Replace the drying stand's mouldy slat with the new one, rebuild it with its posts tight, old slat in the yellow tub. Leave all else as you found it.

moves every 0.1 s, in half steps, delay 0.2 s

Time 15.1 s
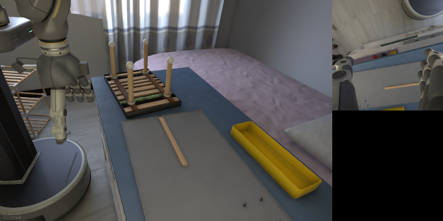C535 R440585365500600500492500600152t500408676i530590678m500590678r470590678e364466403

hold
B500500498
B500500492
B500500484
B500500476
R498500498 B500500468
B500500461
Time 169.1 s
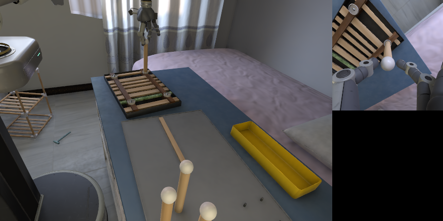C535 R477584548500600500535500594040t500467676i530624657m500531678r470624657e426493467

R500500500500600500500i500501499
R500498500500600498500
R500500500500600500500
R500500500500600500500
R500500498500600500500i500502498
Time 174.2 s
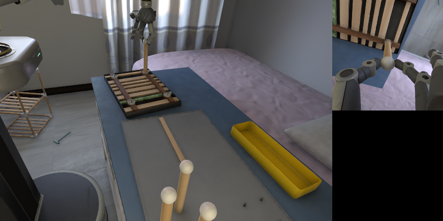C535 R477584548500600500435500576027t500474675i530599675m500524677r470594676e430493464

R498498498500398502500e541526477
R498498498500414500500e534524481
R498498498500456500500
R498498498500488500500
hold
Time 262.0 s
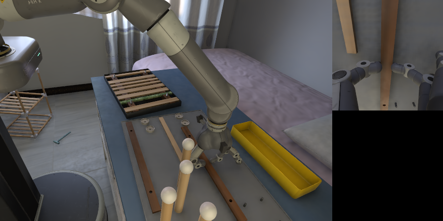C535 R548639372505600502594495533018t500476659i530611668m500517661r470611668e468507381

R500502500
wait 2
Rt500502499m500496498
R500500500500498500500t500501500m500499500
Rt500499500m500501500
Rt500497500m500502500
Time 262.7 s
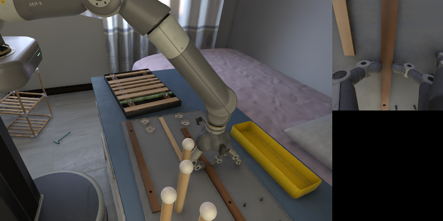C535 R548641372505600501594495533018t500476658i530611668m500517661r470610668e468509381

Rt500496500m500504500
Rt500494500i500505496m500509500r500505496
Rt500497499i500509493m500507499r500509493
Ri500511492r500511492
Ri500508493
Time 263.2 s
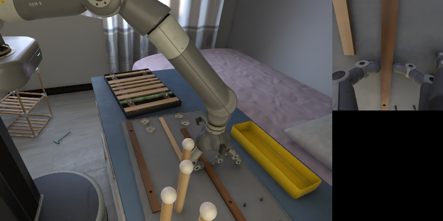C535 R548641372505600502594495534026t500473659i530612667m500522661r470611667e468509381

R500492500t500508500i500506495m500495500r500506495
R500478500t500507500m500495500
R494462510500496500500t500505500m500495500
R483450526500488502500t500503500m500496500
R471452549500478502500t500498500i500499501m500498499r500500501
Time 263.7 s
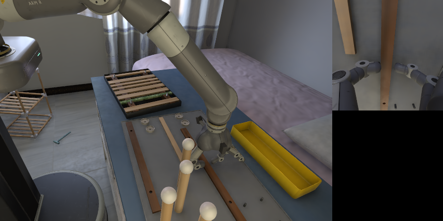C535 R548639372505600502594495534026t500474658i530624658m500524660r470623658e468507381

R454472577500464500500t500500499i500496503m500497499r500495504
R442488599500454500500t500499500i500499500m500499500r500500501
R438494609500452502500t500501499i500498502m500498499r500497502
R436494611500450502500t500502501i500503498m500501501r500503498
R433496613500448502500t500502500i500500501m500498500r500501500
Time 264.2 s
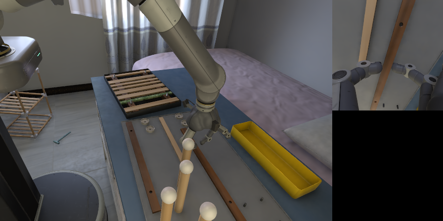C535 R538629388505600503582494557018t500477657i530622659m500518659r470622659e463492386

R434494611500448502500i500501499m500501501r500502498
R435494613500450500500
R436496611500450500500
R436496611500450502500
R435494613500450502500
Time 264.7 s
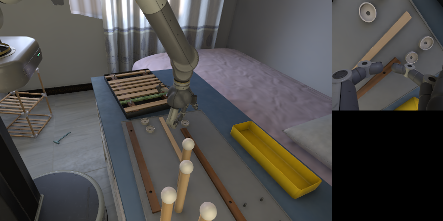C535 R520628419503600504545495589016t500479658i530624658m500518660r470624658e458482398

R436496611500448502500
R436496611500448500500
R436494611502450500500
R436494609502450502500
R438496607500452502500
